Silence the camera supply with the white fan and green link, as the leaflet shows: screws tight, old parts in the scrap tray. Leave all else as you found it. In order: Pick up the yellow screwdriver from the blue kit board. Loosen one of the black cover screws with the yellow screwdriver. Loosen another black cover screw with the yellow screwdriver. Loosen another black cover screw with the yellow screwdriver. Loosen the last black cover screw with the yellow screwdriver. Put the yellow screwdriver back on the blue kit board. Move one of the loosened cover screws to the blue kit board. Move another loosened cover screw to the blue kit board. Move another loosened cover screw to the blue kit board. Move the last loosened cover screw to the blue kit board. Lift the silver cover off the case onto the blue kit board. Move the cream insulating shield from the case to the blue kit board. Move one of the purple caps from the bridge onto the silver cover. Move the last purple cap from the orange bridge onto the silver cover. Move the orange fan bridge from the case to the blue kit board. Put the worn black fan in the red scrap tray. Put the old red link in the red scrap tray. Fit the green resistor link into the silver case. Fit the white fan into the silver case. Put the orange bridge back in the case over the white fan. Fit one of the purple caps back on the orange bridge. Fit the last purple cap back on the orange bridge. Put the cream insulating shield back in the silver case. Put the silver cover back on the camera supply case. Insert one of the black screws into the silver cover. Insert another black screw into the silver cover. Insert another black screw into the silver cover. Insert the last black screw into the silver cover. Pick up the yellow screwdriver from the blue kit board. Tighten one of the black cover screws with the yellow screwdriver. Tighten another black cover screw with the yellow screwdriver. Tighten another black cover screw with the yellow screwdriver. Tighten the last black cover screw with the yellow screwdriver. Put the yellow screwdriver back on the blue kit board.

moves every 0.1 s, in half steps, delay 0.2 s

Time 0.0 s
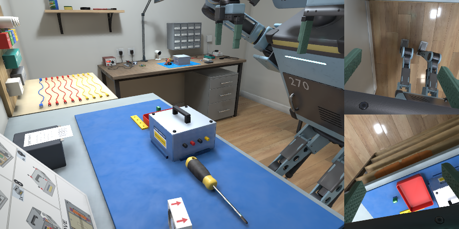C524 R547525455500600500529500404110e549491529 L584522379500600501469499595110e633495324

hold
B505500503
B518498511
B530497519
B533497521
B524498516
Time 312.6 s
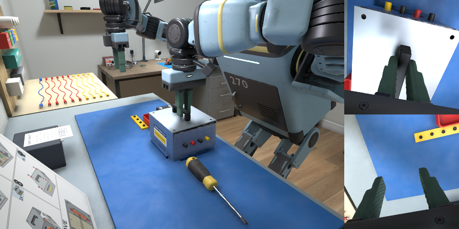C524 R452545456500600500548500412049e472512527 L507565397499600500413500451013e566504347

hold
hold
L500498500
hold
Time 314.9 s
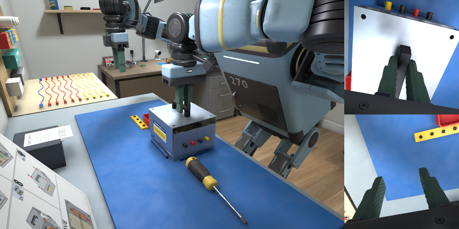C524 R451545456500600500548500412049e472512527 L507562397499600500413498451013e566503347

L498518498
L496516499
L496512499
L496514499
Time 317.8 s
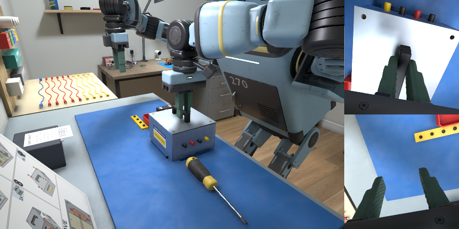C524 R451545456500600500548500412049e472512527 L507566396498600500412498452013e566504346

L498492500
hold
hold
L498504500
L498510502500500500500e498500502
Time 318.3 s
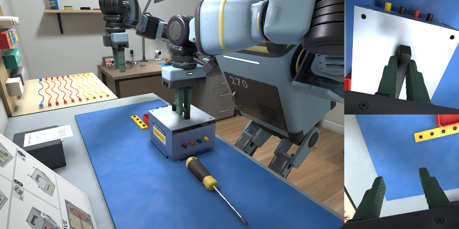C524 R451545456500600500548500412049e472512527 L507564396498600499413498452013e567503346

L498516502e498500502
L500514500
L498514498
hold
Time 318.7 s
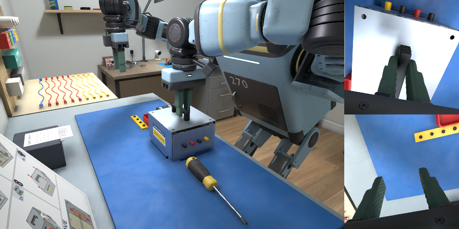C524 R452545456500600500548500412049e472512527 L507565396498600499413498452013e566503347

hold
L496506497500500498500
L496502497
L498502498
hold
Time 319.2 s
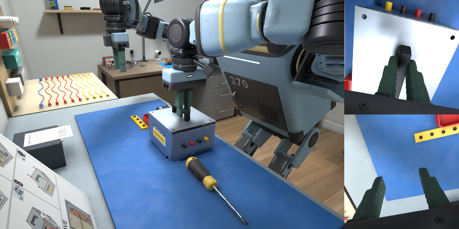C524 R452545456500600500548500412049e472512527 L507565396498600500413498452013e566503347

L500502500
hold
L500504500
hold
L500506498
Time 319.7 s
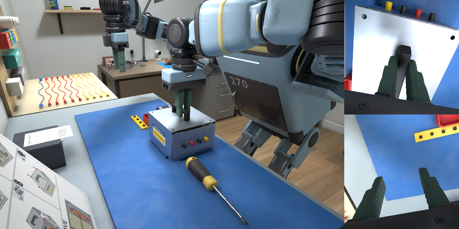C524 R451545456500600500548500412049e472512527 L507565396498600500413498452013e566503347

L500508498
L500510498
L498512498
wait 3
L498504498
L500498498
L500494498
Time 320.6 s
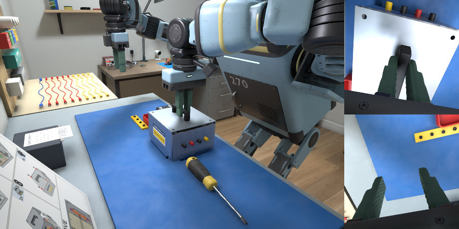C524 R452545456500600500548500412049e472512527 L507565396498600499413498452013e566504347

L500490500
hold
L502496502
L502498500
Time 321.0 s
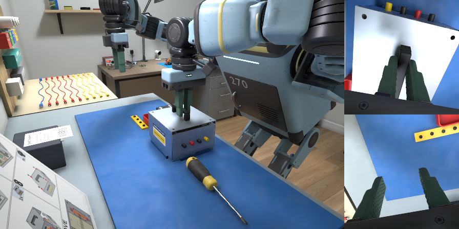C524 R451545456500600500548500412049e472512527 L507564396499600499412499452013e566503347

hold
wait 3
L502500502
L502502502
L502506502
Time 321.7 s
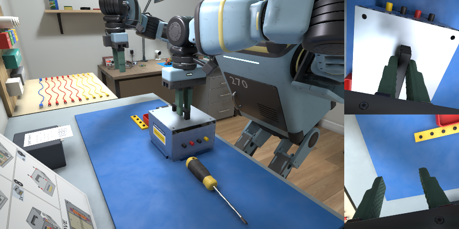C524 R451545456500600500548500412049e472512527 L507564396498600499413498452013e567503347

L502508500
L502508500
L502508500
L502512500
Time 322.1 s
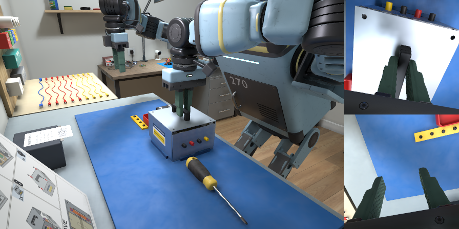C524 R451545456500600500548500412049e472512527 L507565396498600499412498452013e566504346

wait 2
L502504500
L502498500
L502494500500498498500
L502492500
L504492503502496498500
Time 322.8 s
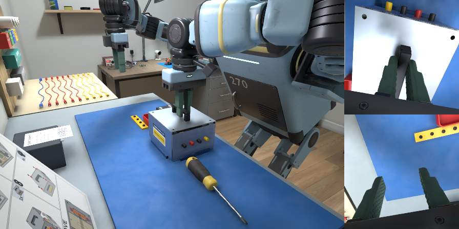C524 R451545456500600500548500412049e472512527 L507565396498600499413498452013e566504346

hold
hold
hold
hold
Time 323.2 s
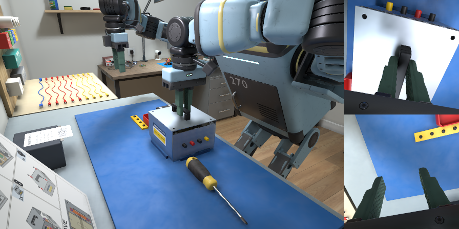C524 R451545456500600500548500412049e472512527 L507564396499600500413499451013e566504346

L506498503
hold
L504500503
L504504503500500498500
L504508503
L504510503
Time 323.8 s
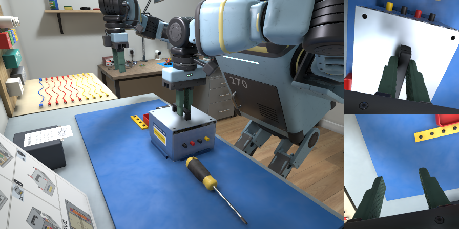C524 R451545456500600500548500412049e472512527 L507564396498600500413499450013e567504346

L502508502
L500512502
L498512500500502500500
hold
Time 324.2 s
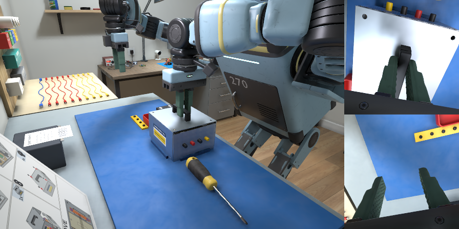C524 R451545456500600500548500412049e472512527 L507565396499600499413498450013e566504346

hold
R500502498500504500469
R501504496500510500500
R503508494500520500500
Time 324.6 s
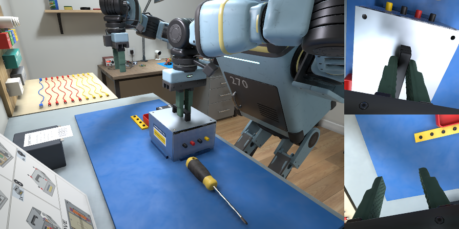C524 R452545456500600500548500412049e472512527 L507565396498600499413498451013e566504346

R504510490500528500500
R506512487500540500500
R509516485500550500500
R513520482500560500500e501496494
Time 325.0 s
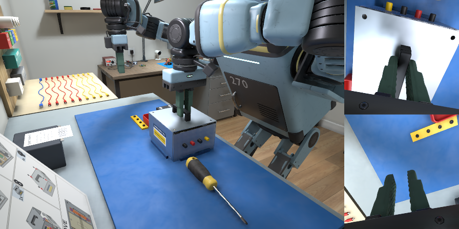C524 R453547455499600500532500405018e472512526 L507565396498600499413498451013e566504346

R515524480500570500500e501494492
R516526476498580500500 L498514500
R518530475500586500500
R519530473500590500500
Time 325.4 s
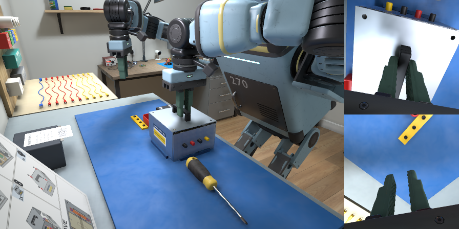C524 R456551451499600500483500401018e472511524 L507565396498600499413498451013e566504346

R519530473500594500500
R519532473500594500500e501496482
R519532473500594500500e501496480
R519530473500594500500e502496478
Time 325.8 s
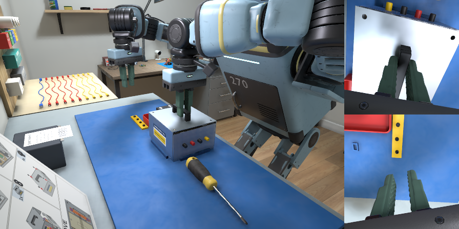C524 R460558445500600500424500435018e471512520 L507565396498600499413498451013e566504346

R519530473500594500500
R519530473500594502500
R521532473500592502500
R518530475498592500500
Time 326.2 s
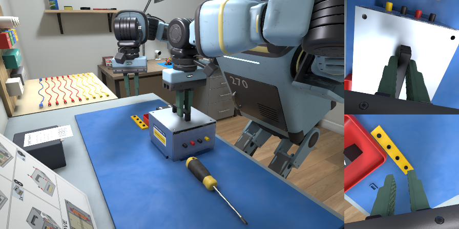C524 R465565439500600500400500502018e472512515 L507565396498600499413498451013e566504346

R518530475498590500500e504494476
R516528476500584500500e505494472
R516524476500576500500e504498476
R513522482500566500500
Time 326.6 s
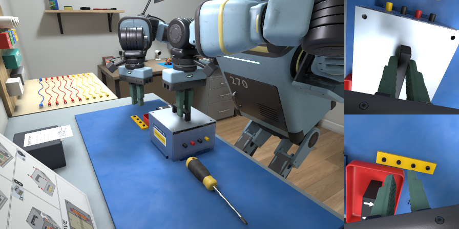C524 R469571433499600500424500565018e472512510 L507565396498600499413498451013e566504346

R511516484500554500500
R506514487500544500500
R506512491500534500500
R503508494500522500500
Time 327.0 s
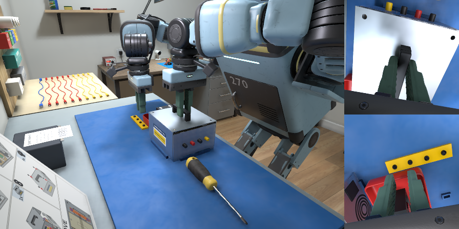C524 R472575429499600500461500592018e473511505 L507565396498600499413498451013e566504346

R501506496500512500500
R500504498500506500500
hold
hold
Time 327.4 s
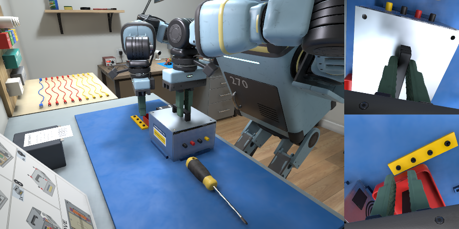C524 R473577428499600500476500597018e473512504 L507565396498600499413498451013e566504346

hold
hold
hold
R496500497
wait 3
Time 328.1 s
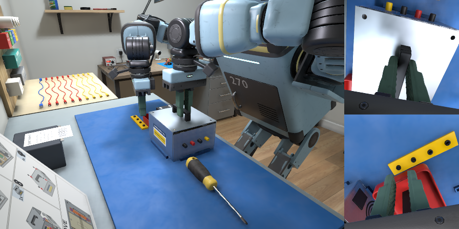C524 R473577428499600500476500597018e473512504 L507565396498600499413498451013e566504346

L498504500
L498496500e502492502
L500494500
L502494502502502498500
hold
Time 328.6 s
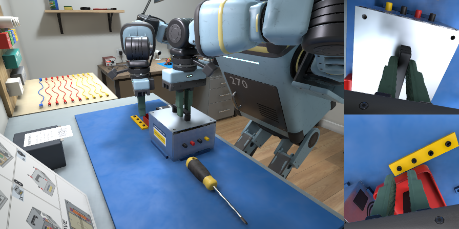C524 R473577428499600500476500597018e473512503 L507565396499600500413499451013e566504346

L502496502500502500500
hold
hold
hold
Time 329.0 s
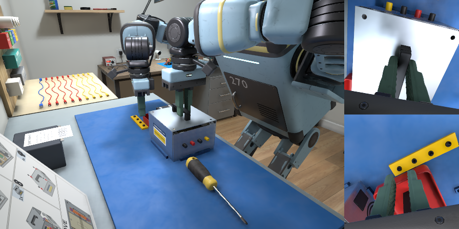C524 R473577428499600500476500597018e473512503 L507565396499600500413499451013e566503347

L502500502
L502504502
L504506501
L504508501
L502508500
L500506500
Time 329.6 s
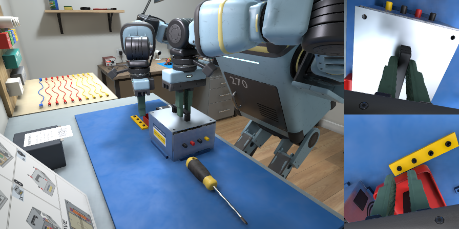C524 R473577428499600500476500597018e473512503 L507565397498600500413499451013e566503346

L500504500500500500500
hold
L500502500
hold
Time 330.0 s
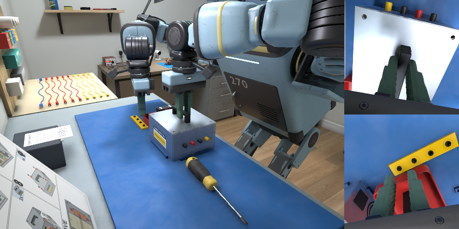C524 R473577428499600500476500597018e473512503 L507567396499600500413499451013e566504346

hold
R494496509500498500500 L498500500
R488488522500496500500 L498502500500500502527
R477476541500492500500 L496500499
R468464557500490500500
R459456572500486500500 L500490500
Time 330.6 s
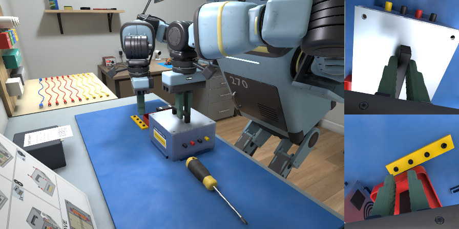C524 R472576430499600500475500597018e473511506 L507567396499600500413499451016e566504346

R453450583500484500500 L504478501500502500500
R452448589500484500500e507484580 L503466492500512500500
R453448587500484500500e511484577 L501462482500522500500
R459454576500486500500 L499462471500534500500
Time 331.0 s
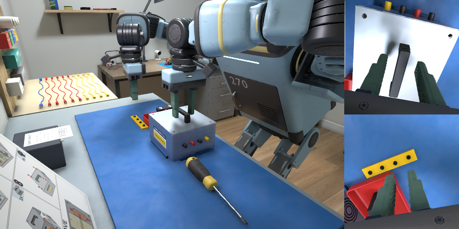C524 R463567445499600500465500594018e472509522 L507564396498600500413498452040e567503346

R465462563502488498500 L496468465498542500500
R474474544502492498500 L497474459498546498500
R483484528500494500500 L497478457500550498500e516502489
R492492513 L499482457500552500500
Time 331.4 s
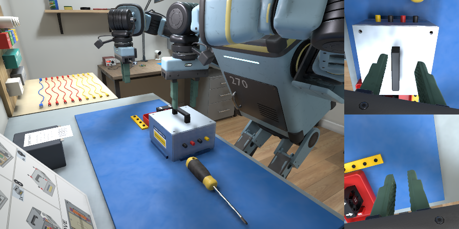C524 R454556462500600499455500589018e475507536 L507556391498600500403498474040e570502345

L499482459500552500500
L497484459500552500500
L495486457498552500500
L497488457498552500500
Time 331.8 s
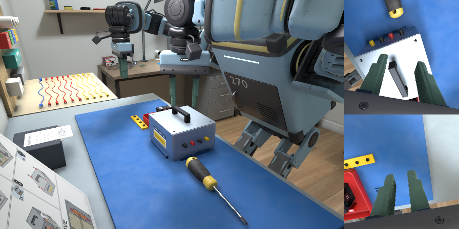C524 R452554466500600499452501588018e475507539 L506552381499600500401499513040e573504342

L499488459500550500500
L499488459500550500500e511502494
L497490459500552498500
L497490459500550498500
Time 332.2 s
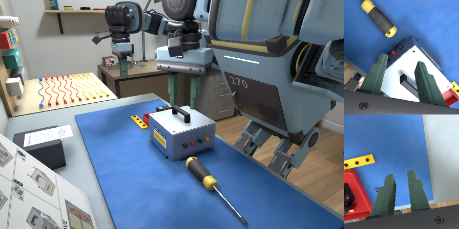C524 R452554466500600499452500588018e475507539 L506549372499600500413499550040e576506339

L498492463500544500500
L499494469498538500500
L498496477498530500500
L498496486500520500500
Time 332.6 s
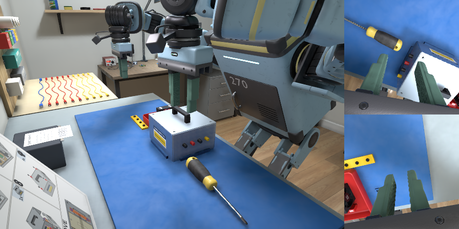C524 R452554466500600499452500588018e475507539 L505547363500600501437499578040e577508338

L500498490500512500500
hold
hold
hold
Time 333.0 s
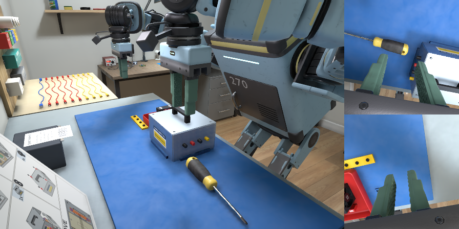C524 R452554466500600499452500588018e475507539 L505546359500600500451500587040e578508338

hold
hold
R502500500
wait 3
B500502500
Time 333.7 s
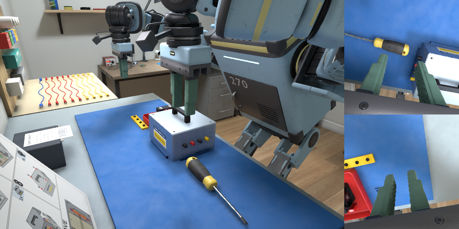C524 R452554466500600499452500588018e475507539 L505546359500600500452500587040e578508338

B500507500
B500514501
B500521501
B500527501
B500531502
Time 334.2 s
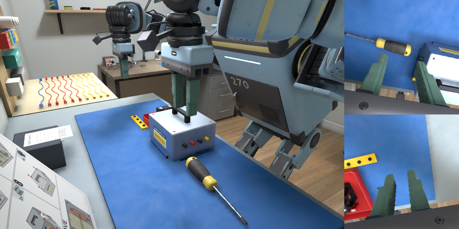C524 R454554464500600499452501588018e477507537 L506546357500600500451500587040e579508335

B500532502
B500531501
B500529501
B500525501
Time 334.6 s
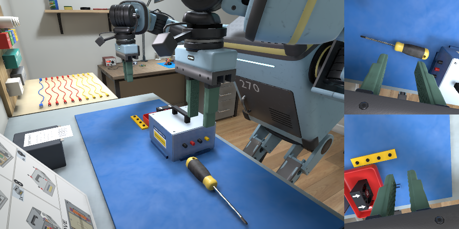C524 R460554451500600499452500588018e483507525 L513546344500600500451500587040e586508324

B500520501
B500513501
R498500502
hold
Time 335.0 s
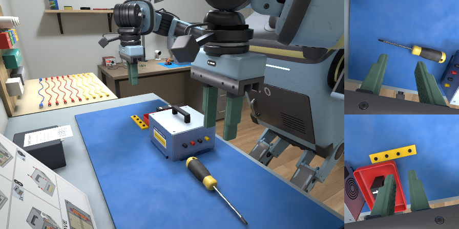C524 R466554441500600500452500588018e488507514 L519546334500600500451500587040e592508314

R497500504500500500500
hold
hold
hold
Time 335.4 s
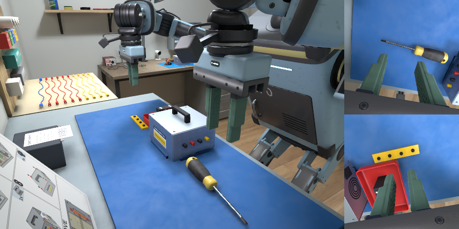C524 R466554440500600499452500588018e488507513 L520546334500600500451500587040e593508313

hold
hold
R500490500
R500480500
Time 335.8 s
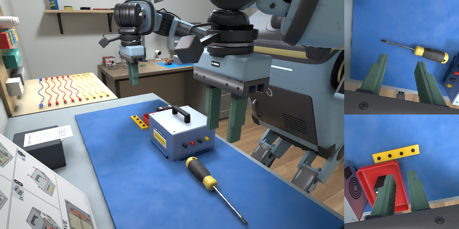C524 R466554440499600500452500587018e488507513 L520546333500600500451500587040e593508313

R500474500
R500482500
R500526500
R500576498500502500500
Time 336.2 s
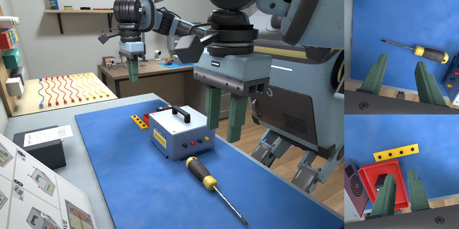C524 R466550440499600499452500588018e489506512 L520546333500600500451500587040e593508313

R500598500
R500594500e491534505
R500580500e493528503
R502566500e494524499
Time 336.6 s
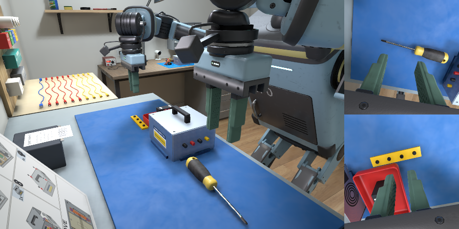C524 R466563439499600500452500588018e487511513 L520546333500600500451500587040e593508312

R500546500
R500528500
R500512500
hold
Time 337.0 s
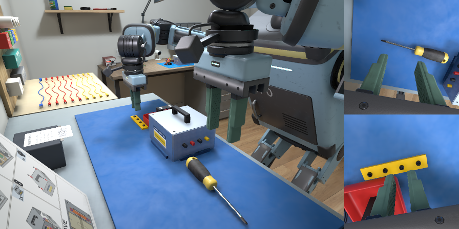C524 R466578439499600500452500588018e486516513 L520546333500600500451500587040e593509313

hold
R500508500
R502518500
R502528500
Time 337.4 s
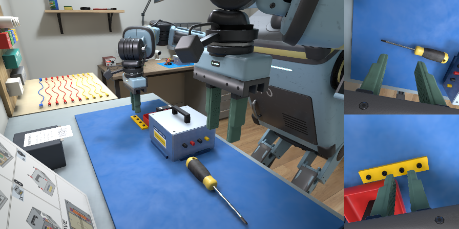C524 R466579439499600500452500588018e486517513 L520546333500600500451500587040e593509313

R502534502
R502532502
R502522500
R500510500
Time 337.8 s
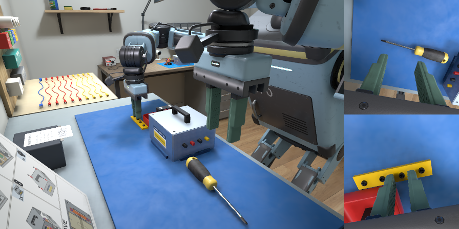C524 R467586440499600500452500588018e485520513 L520546333500600500451500587040e593509313

hold
hold
R500500500500500500481
hold
hold
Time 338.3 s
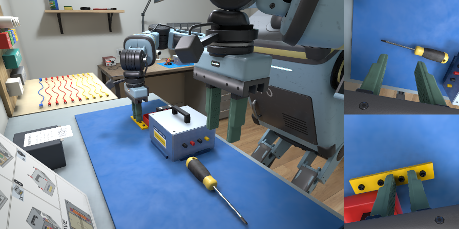C524 R467588440499600500452500588018e485521513 L520546333500600500451500587040e593509313

hold
R500496500
R500486500
R500472500
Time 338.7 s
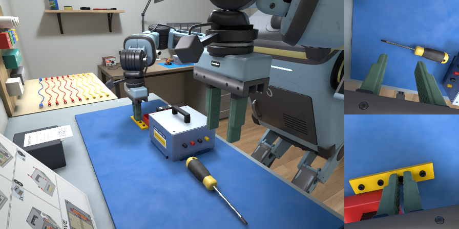C524 R467588440499600500452500588007e485521513 L520546333500600500451500587040e593509313

R500450500
R502434498500496500500e506470501
R507442497500480500500e506472501
R513460494500464500500e503484496
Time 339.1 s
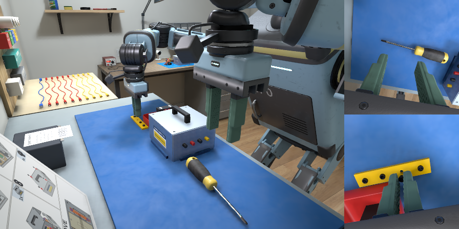C524 R467582440499600500452500588007e486519514 L520546333500600500451500587040e593509313

R517472493500452498500e501490494
R522474490500442500500
R529474487500430500500
R531474485500420500500
